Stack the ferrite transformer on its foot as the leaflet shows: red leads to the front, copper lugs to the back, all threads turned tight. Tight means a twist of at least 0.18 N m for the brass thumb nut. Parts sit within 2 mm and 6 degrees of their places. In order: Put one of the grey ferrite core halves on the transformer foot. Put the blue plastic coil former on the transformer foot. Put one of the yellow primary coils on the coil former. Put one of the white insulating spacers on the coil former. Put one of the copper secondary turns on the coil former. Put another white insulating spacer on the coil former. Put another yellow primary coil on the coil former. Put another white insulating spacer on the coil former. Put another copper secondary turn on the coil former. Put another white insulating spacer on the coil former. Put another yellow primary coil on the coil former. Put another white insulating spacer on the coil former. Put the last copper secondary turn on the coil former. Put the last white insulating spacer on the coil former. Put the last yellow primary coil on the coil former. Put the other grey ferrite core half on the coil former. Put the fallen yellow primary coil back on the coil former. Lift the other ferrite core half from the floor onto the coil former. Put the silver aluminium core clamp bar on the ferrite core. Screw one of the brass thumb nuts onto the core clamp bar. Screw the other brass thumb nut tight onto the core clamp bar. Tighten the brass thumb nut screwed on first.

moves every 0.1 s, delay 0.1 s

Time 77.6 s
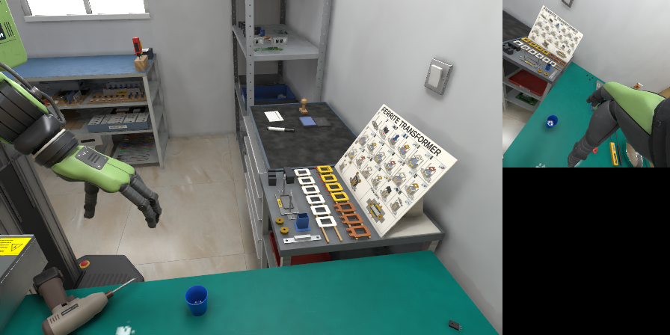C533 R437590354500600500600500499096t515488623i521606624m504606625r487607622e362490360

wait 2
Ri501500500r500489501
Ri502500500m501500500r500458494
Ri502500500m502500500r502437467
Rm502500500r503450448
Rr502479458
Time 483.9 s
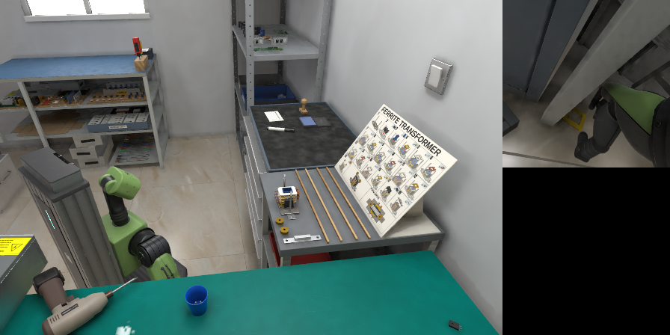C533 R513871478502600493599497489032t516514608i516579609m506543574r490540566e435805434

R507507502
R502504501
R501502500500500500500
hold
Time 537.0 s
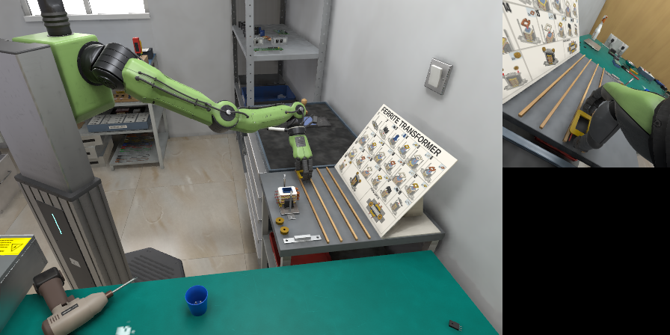C533 R542661491505600499513498401058t515510625i523583626m506584626r490540566e470602485

hold
hold
Rt500503500i500496500m500496500
Rt500504500m500495500
Rt500504500i500496500m500495500
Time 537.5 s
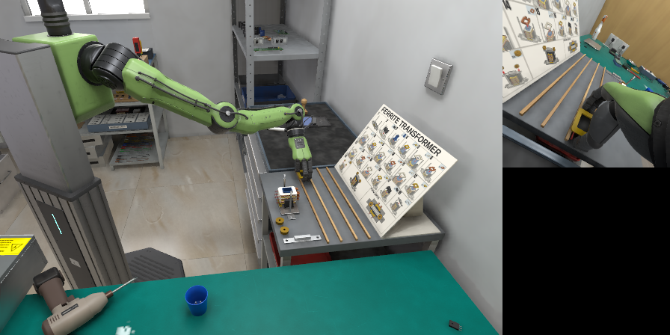C533 R543662491506600499512498401057t515511625i523582626m506583626r490540566e470603485

Rt500504500i500495500m500495500
Rt500504500i500495500m500495500
Rt500500499i500499500m500499500
Rt500505499i500499499m500498499r500500499
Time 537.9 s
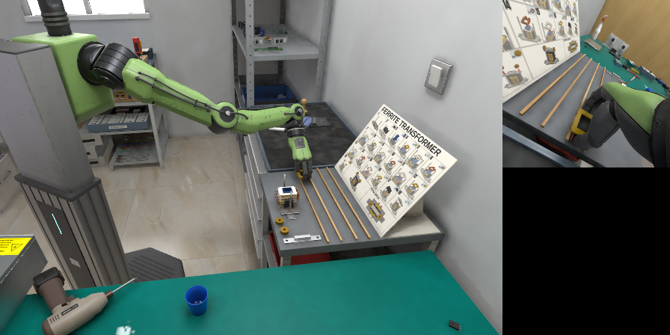C533 R543662491506600499512498401049t515513625i523577626m506577626r490540566e470603485

Rt501510499i500497499m500497499r500500497
Rt501513499i500495499m500495498
Rr500500497
Rt500512499i500493500m500493499r500500497
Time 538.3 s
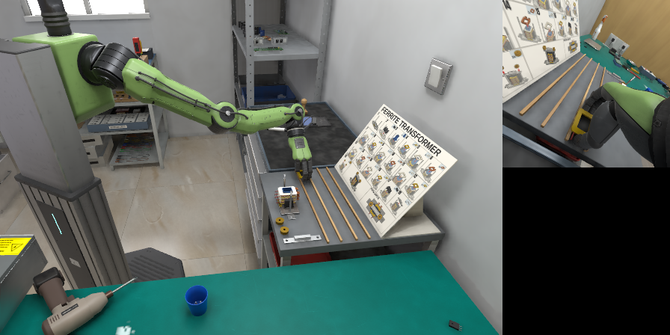C533 R543662491506600499512498401048t515515624i524577625m506577625r490540563e470603485

Rm500493499
Rr500500497
Ri499494499r500498500
hold
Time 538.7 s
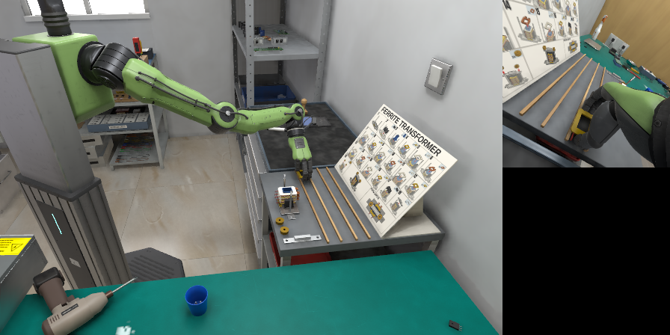C533 R543662491506600499512498401048t515514625i524577626m507577625r490540560e470603485

Rr500499501
Rt501513498r500499501
hold
Rr500499501
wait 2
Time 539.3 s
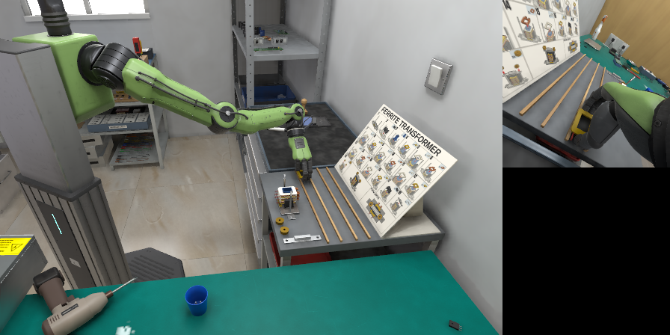C533 R543662491506600499512498401048t515514624i524577626m507577625r490537562e470603485

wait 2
R500494500
R500489500499500500500
R500488500
R499490500499500501500
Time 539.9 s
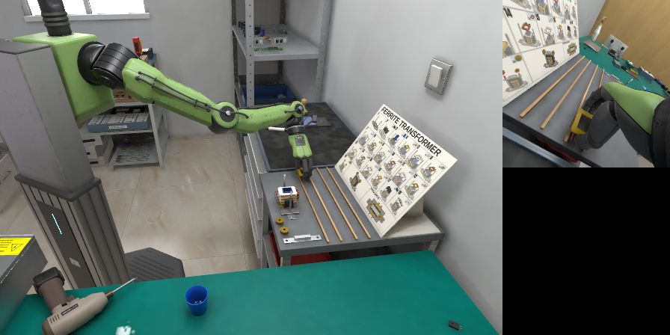C533 R543658491506600498512497401048t515514624i524577626m507577625r490537562e470602484

R499493500
hold
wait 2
R500498500
R500494500e500495500
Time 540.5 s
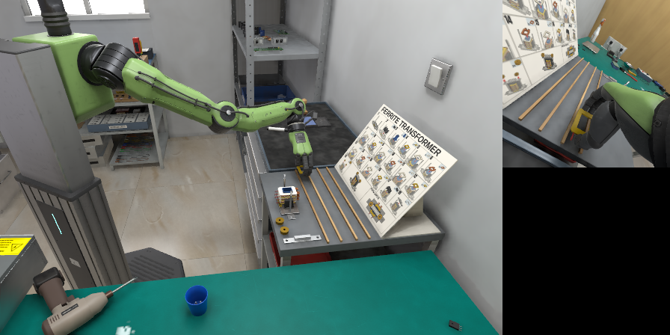C533 R542656491506600497512497401048t515514624i524577626m507577625r490537562e471602484

R500489500e500488500
R500483500e500482500
R499478500e500480499
R499473500e500479499
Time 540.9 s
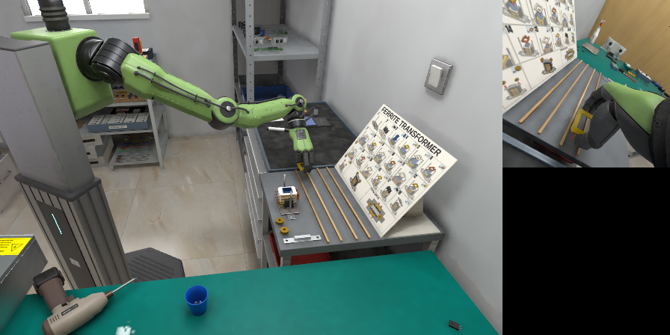C533 R543651491506600498512497401048t515514624i524577626m507577625r490537562e471595484

R499474500e500479499
R500478500e500479500
R500480500e500480500
R499481500e500481500
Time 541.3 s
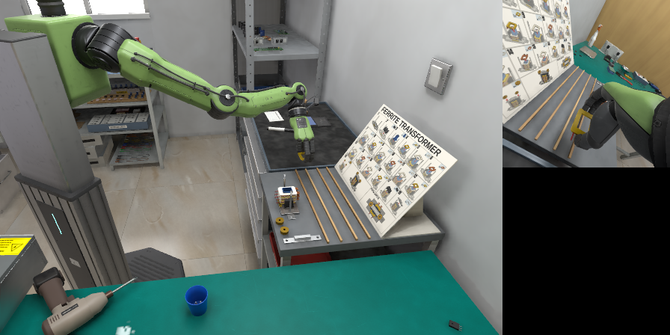C533 R543640491506600497512497401048t515514624i524577626m507577625r490537562e471586483

R499480500e500480500
R499479500e500479500
R500478500e500479500
R500479500e500480499
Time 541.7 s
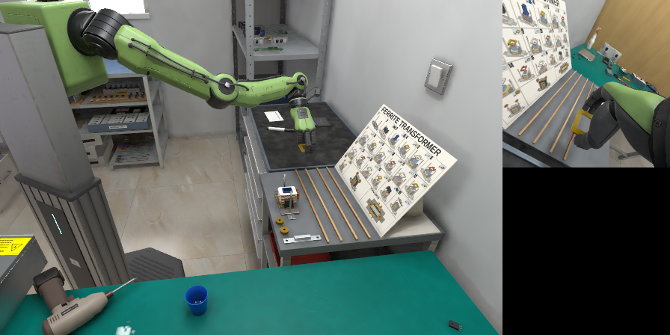C533 R543631491506600497512497401048t515514624i524577626m507577625r490537562e471576483

R500479500e500480499
R499480500e500480500
R499480500e500479500
R499478500e500479500
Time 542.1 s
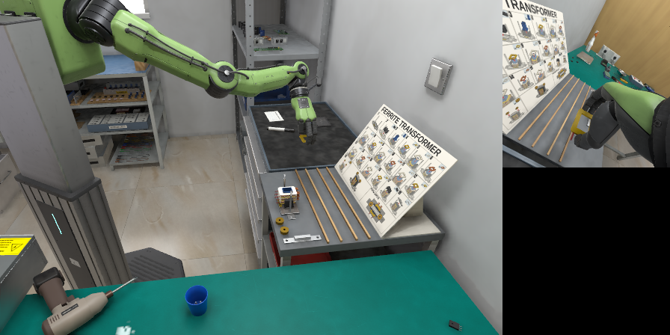C533 R543622491506600497512497401048t515514624i524577626m507577625r490537562e471568484

R500478500e500479499
R500480500e500480500
R500484500e499481500
R499489500e499485501
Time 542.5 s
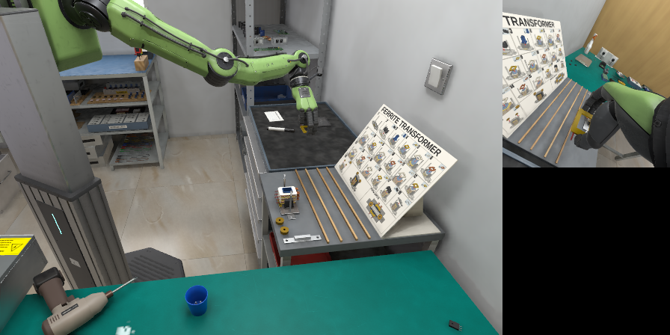C533 R543613491506600497512497401048t515514624i524577626m507577625r490537562e471559484

hold
R500499500
hold
hold
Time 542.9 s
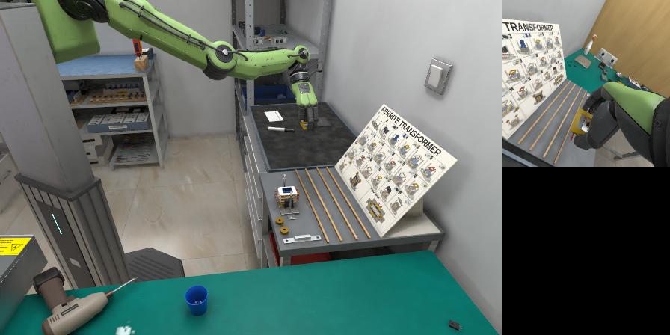C533 R542612491506600497512497401048t515514624i524577626m507577625r490537562e471557484

hold
B500500501
B500500505
B500500509
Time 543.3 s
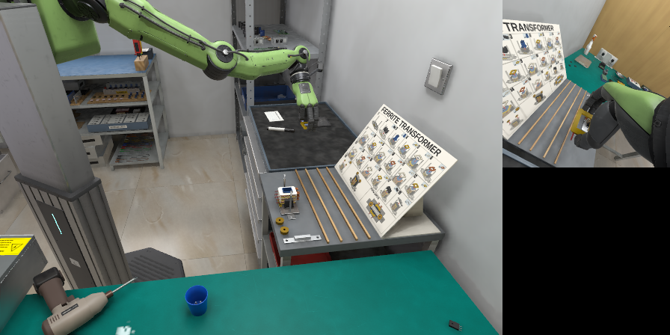C533 R543611492506600498513497401048t515514624i524577626m507577625r490537562e471557484

B500500508
hold
hold
hold
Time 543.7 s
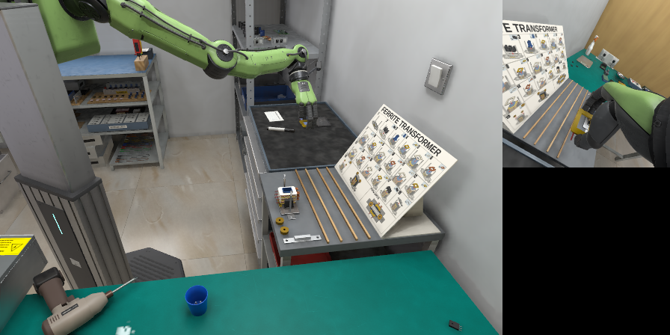C533 R542611495506600498514497401048t515514624i524577626m507577625r490537562e470557486

R497503494497498498500
R494507489494496496500
R491510483492493493500
R489512479491490491500
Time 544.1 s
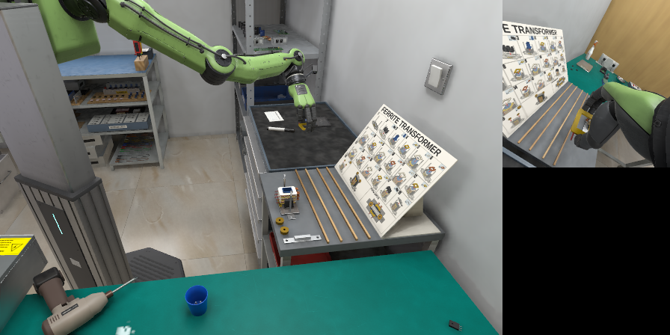C533 R540614490512599491520488403048t515514624i524577626m507577625r490537562e468562478

R487514476491486490500
R487514475492482489500
R487514475493479490500
R488514476494478492500
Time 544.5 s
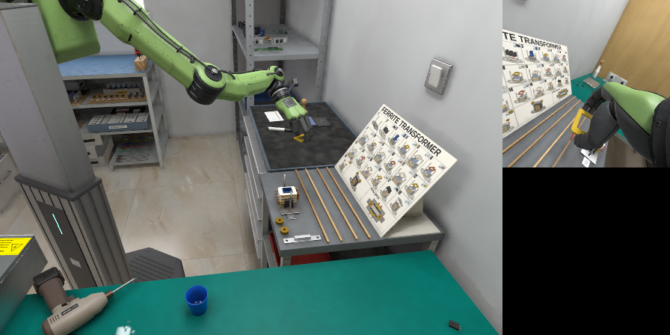C533 R536620479531594484541472413047t515514624i523577626m507577625r490537562e461567456

R488514478495477495500
R489513478496476498500
R490512479496476500500
R491512479496476502500
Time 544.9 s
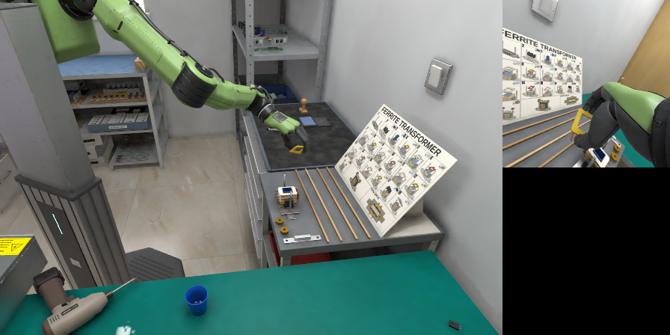C533 R531625470540591491567464435047t515514624i523577626m507577625r490537562e459557435

R492512479496476505500
R493512479497477507500
R492512479497478510500
R492512479496479512500
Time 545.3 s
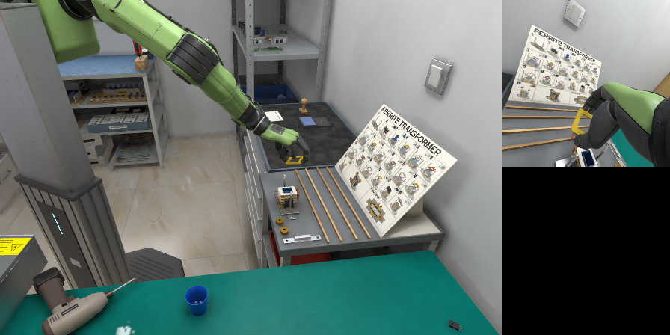C533 R528630461532595499588470464047t515514624i523577626m507577625r490537562e464537428

R493514479495481515500
R493518479494482516500
R493521480496483516500
R494520482499483514500
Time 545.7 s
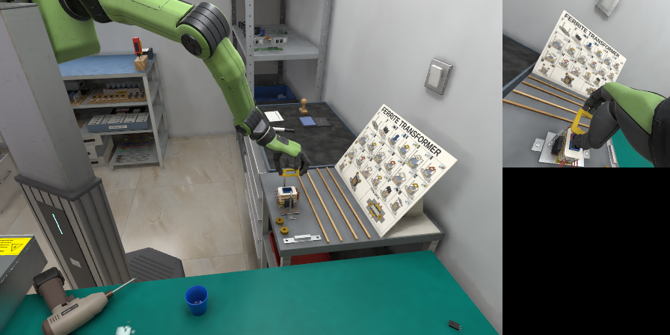C533 R524638452510599498599490492047t515514624i523577626m507577625r490537562e468529430

R497519488502485510500
R498517494504488505500
R499513498503492502500
R500509500502496500500
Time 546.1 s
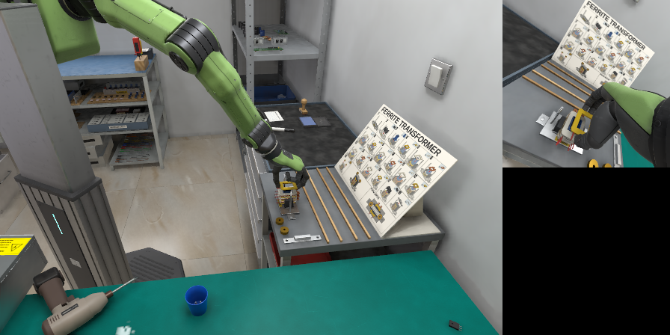C533 R523645449500600503599500510047t515514624i523577626m507577625r490537562e461537425

R500505501
R500503501
R500501501500499500500
hold
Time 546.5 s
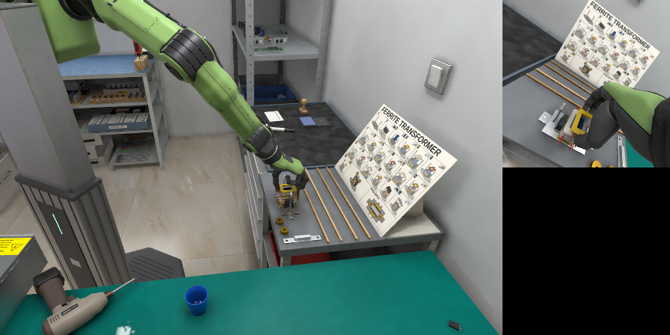C533 R523646449500600504599499512047t515514624i523577626m507577625r490537562e460540424

R500500500500500500500
hold
hold
R500501503501500500500
R500502507502500499500
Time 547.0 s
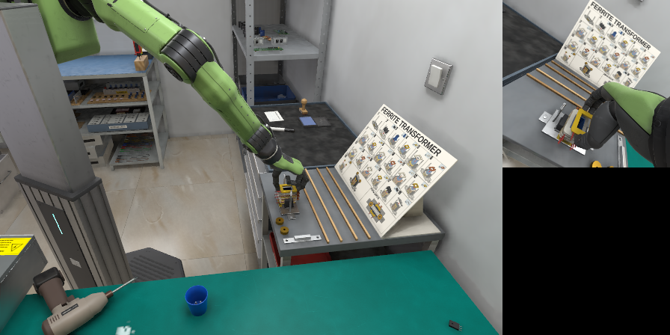C533 R523647450501600505599499512047t515514624i523577626m507577625r490537562e459540424

R500502505
R499502502
hold
R500501500
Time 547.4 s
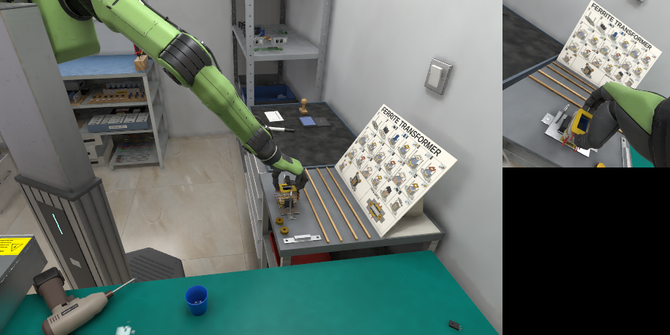C533 R523648451501600506599498512047t515514624i523577626m507577625r490537562e458542424

hold
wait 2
R500500501
R500500502501500500500
hold
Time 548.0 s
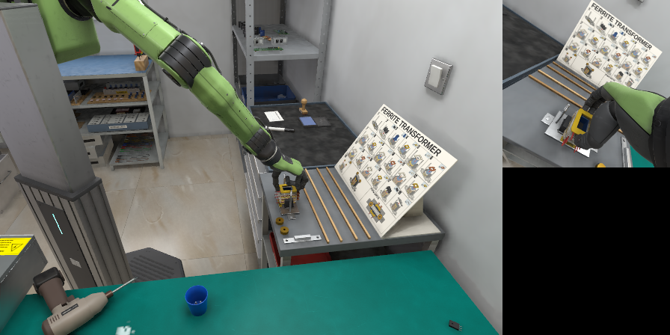C533 R523648451502600506599498512047t515514624i523577626m507577625r490537562e458543424

R499502500
R499503500
R500503500500500499500
hold
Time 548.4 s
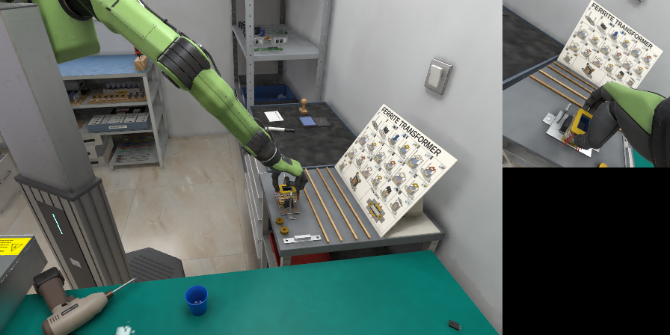C533 R523649451502600507599497512047t515514624i523577626m507577625r490537562e457545424

Rr500499501
hold
Rr500499501
Rr500499501
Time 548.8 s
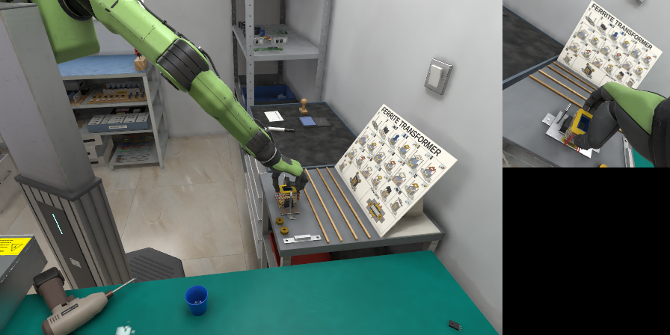C533 R523649451502600507599497512048t515514624i523576625m507576625r490536563e457545424

hold
R499501499m500497499r500499501
hold
hold
hold
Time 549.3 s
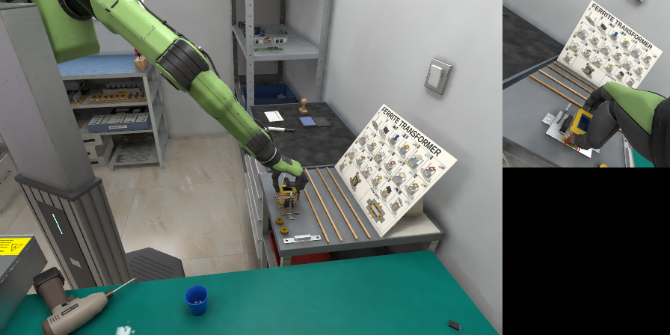C533 R523649451502600507599497512048t515514624i523577625m507577625r490535564e457545424

R499500499
R499499499
hold
R500499500500500500500
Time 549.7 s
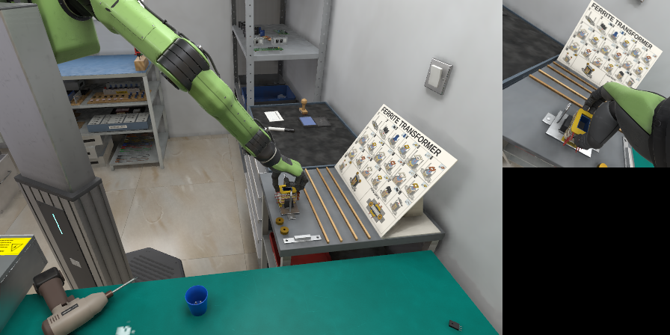C533 R523649451502600506599497512048t515514624i524577625m507577625r490535564e457544424

hold
Rr500499501
hold
R499500500r500499501
R499501499r500499501
hold
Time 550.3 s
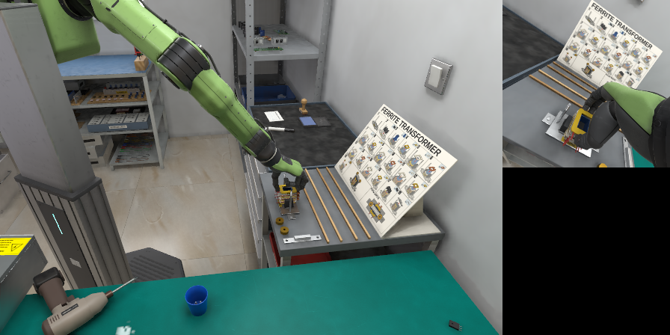C533 R523649451502600506599497512048t515515624i524577625m507577625r490534565e457544423

R500501500r500499501
hold
hold
Rt501509499i500495500m500497500
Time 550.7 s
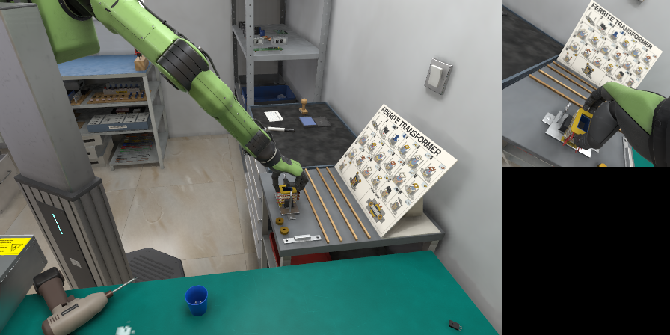C533 R523649451502600506599497512048t515515624i524577625m507577625r490533567e457545424

Rt500503500i500498500m500499500
Rt500499500i500501500m500501500
Rt500498500i500502500m500502500
Rt500497500i500503500m500504500
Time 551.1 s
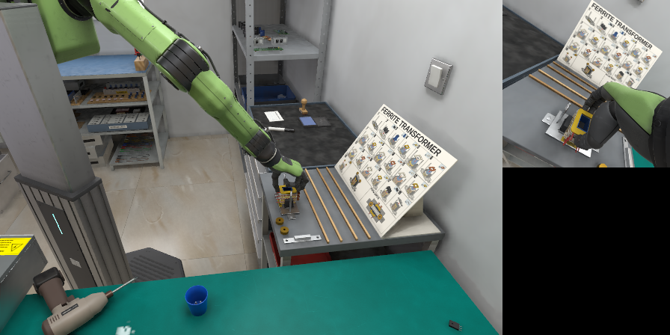C533 R523649451502600506599497512050t515513624i524578626m507578625r490533567e457545424

Rt500496500i500504500m500505500
Rt500496500i500506500m500507501r500503500
Rm500507501r500505500
Rm499506501r500506500
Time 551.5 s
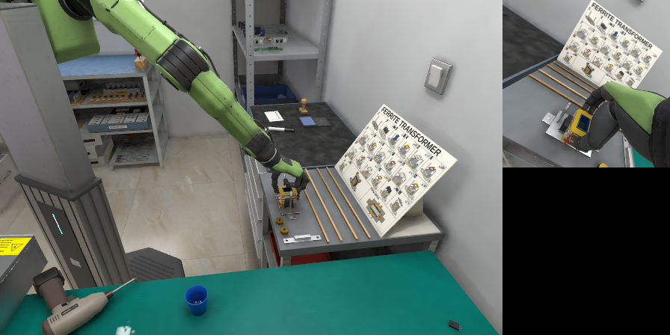C533 R523649451502600506599497512060t515509624i524584626m507584625r490535566e457545424

Rm499505500
R500498500
R501492499498501500500m500501500r500501500
R501485499495501500500m500497500
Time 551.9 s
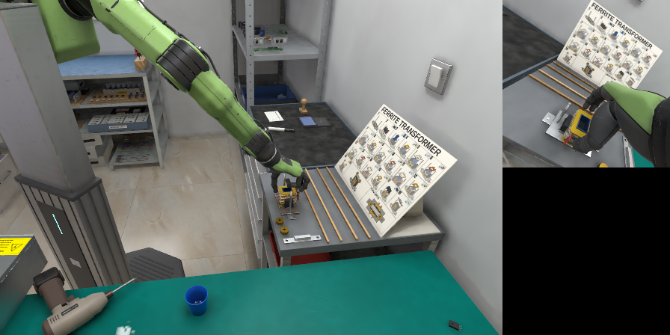C533 R523648451502600506599497512064t515508624i524585626m506589625r490539566e458543424

R500484501495500500500
R498488503495500500500
R497493502
hold
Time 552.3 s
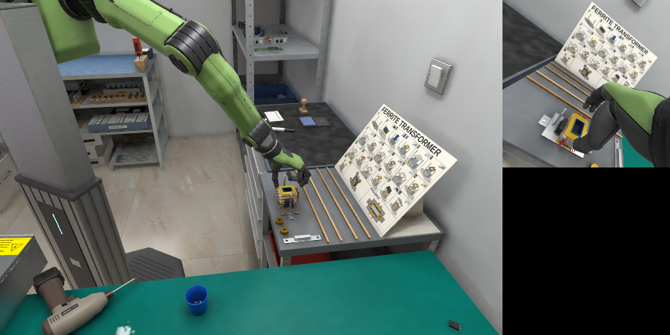C533 R523643451502600499599498511063t515508624i524585626m506586625r490540566e464534426

hold
hold
R500496500500500501500t500496500i500505500m500504500
R500493501499500501500t500493500i500507500m500506500
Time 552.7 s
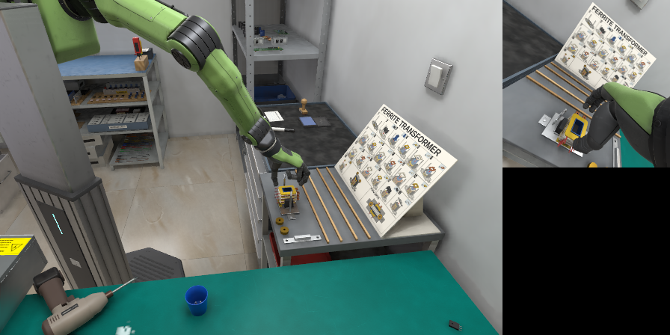C533 R523643451502600499599498511063t515508624i524585626m506586625r490540566e465533427

R500491502497501500500
R498491502495502499500
R496492504494502496500
R494493507493501493500
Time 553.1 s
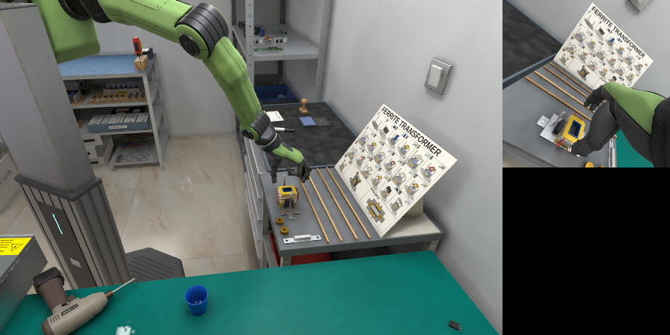C533 R523639452502600493600498509076t515501624i524592626m506592625r490540566e470526432

R487491514492499492500
R479489523491496493500
R472490532491490497500
R467492539491484502500
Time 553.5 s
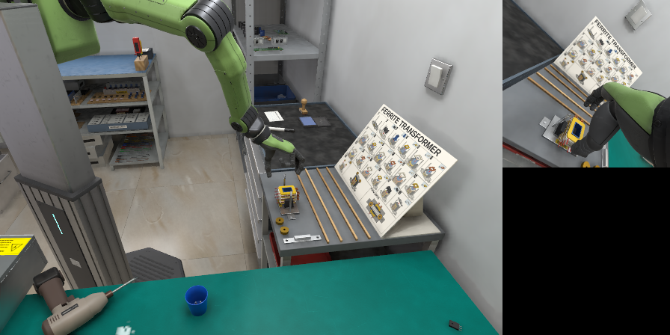C533 R517635459513597481599489513076t515501624i524592626m506592625r490540566e472524436

R465494541492480505500
R465495540493477506500
R466495539494476507500
R467494537495476507500
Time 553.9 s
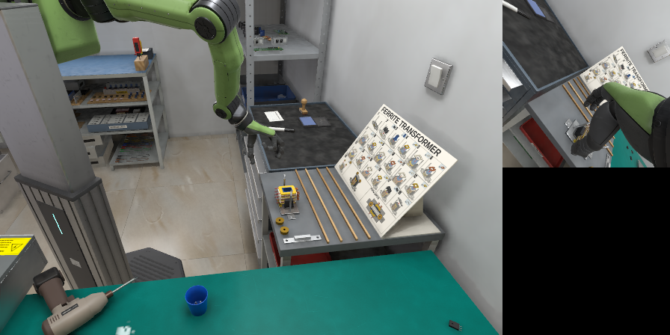C533 R502632476514596474590499544076t515501624i524592626m506592625r490540566e475522441

R468495536497475506500
R470495536499475504500
R471495532501477502500
R472495529503479500500
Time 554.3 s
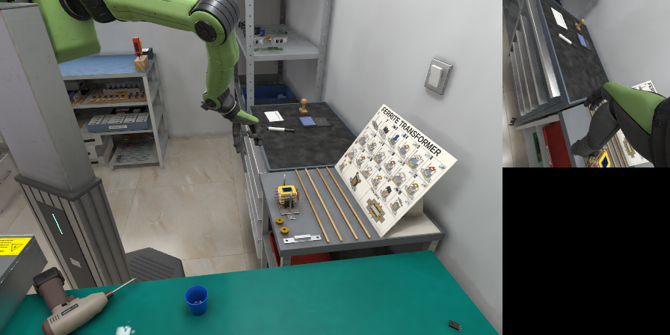C533 R488629492516596475568507573076t515501624i524592626m506592625r490540566e472526436

R474496528503482498500
R475496528503484496500
R475496528503487495500
R477497526502489495500
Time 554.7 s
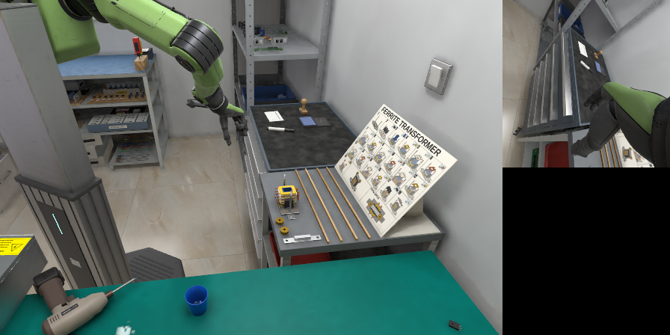C533 R477627503525595484547502588076t515501624i524592626m506592625r490540566e459544425

R482497521501492496500
R487498515501495497500
R493499508
R498500503
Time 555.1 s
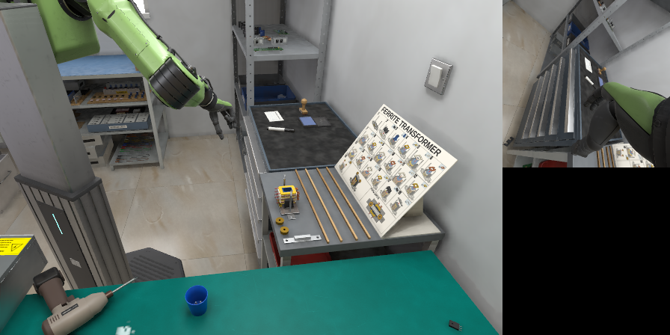C533 R470626512532594489537498593076t515501624i524592626m506592625r490540566e449557424

hold
hold
hold
R500501500
R500505500e500505500
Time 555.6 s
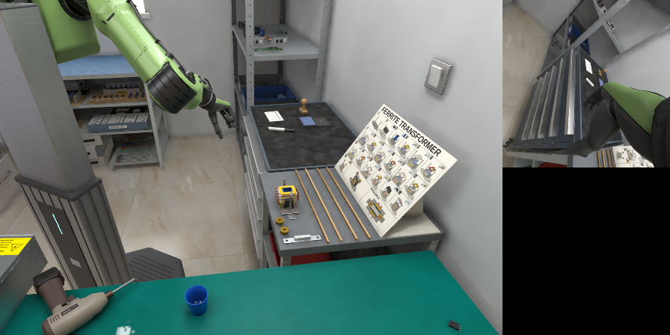C533 R470626512532594489537498593076t515501624i524592626m506592625r490540566e449557424

R500508500e501509500
R500511500e501511500
R500514500e501514500
R500517500e501518500
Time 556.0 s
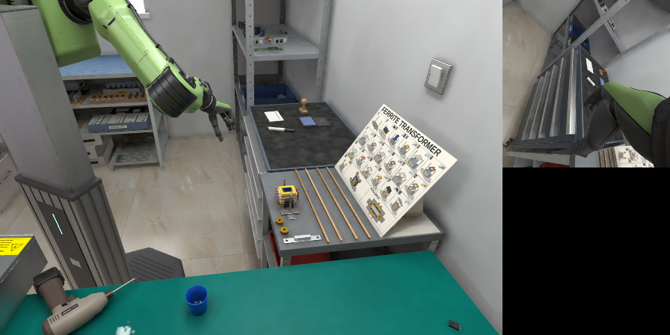C533 R470630512532594489537498593076t515501624i524592626m506592625r490540566e449563424

R500520500e500520500
R500523500e497524500
R500526500e494527500
R500524500e496525500
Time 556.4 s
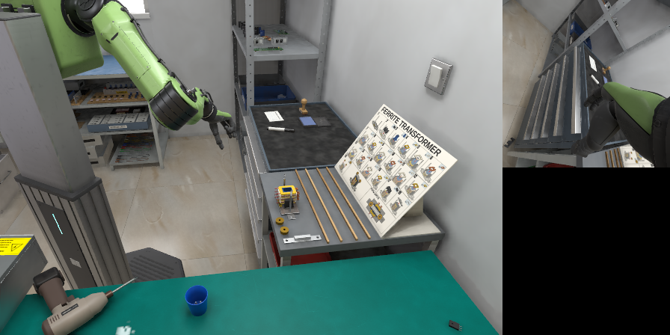C533 R470640512532594489537498593076t515501624i524592626m506592625r490540566e447573424

R499520500e500521500
R499520501e500521500
R500520500e500521500
R500520500e499520500
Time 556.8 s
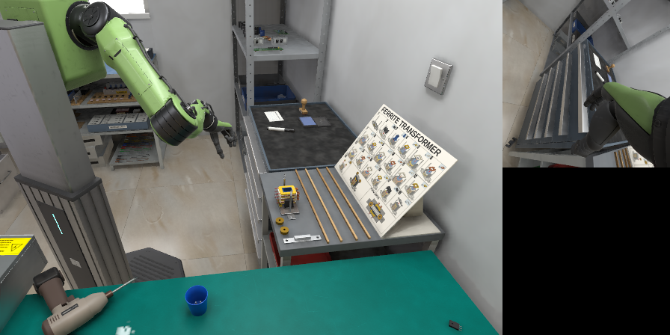C533 R470650512532594489537498593076t515501624i524592626m506592625r490540566e447582424

R500519500e500519500
R500518500e501519500
R500518500e502518500
R500520500e500520500
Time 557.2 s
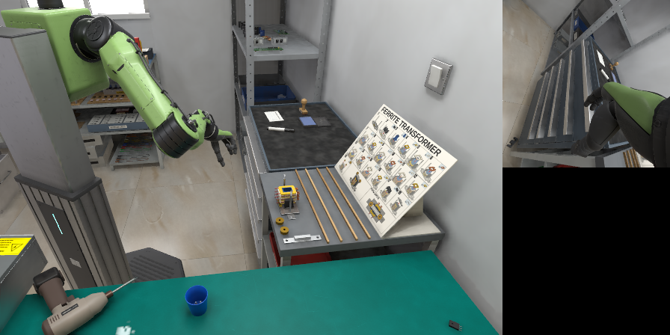C533 R471658512532594489537498593076t515501624i524592626m506592625r490540566e447590424

R500520500e499521500
R499519500e499520500
R499519500e500520500
R500519500e501520500
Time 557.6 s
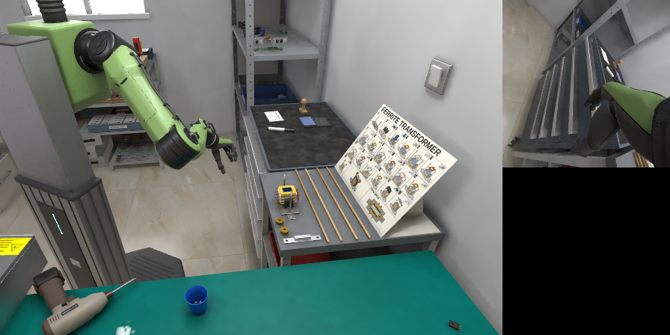C533 R470667512532594489537498593076t515501624i524592626m506592625r490540566e447599424

R500520500e501520500
R500520500e501520500
R500519500e501520500
R500519500e500519500
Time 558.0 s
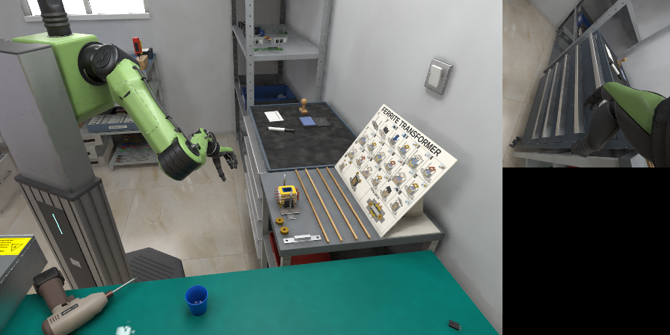C533 R471675512532594489537498593076t515501624i524592626m506592625r490540566e447608424

R499520500e499520500
R499520500e500520500
R500519500e502519500
R500521500e500521500
